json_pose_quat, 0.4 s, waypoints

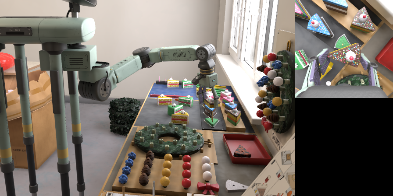R 755 66 121, 15 8 -99, 46 -89 0, 83. Base. Camera 412 -1306 553, 3 96 -29, 100 -3 1
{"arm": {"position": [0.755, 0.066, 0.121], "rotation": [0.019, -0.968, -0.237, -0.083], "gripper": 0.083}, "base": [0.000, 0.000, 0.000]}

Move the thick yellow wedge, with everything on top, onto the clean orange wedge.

{"arm": {"position": [0.730, 0.211, 0.121], "rotation": [0.034, -0.917, -0.390, -0.077], "gripper": 0.077}}
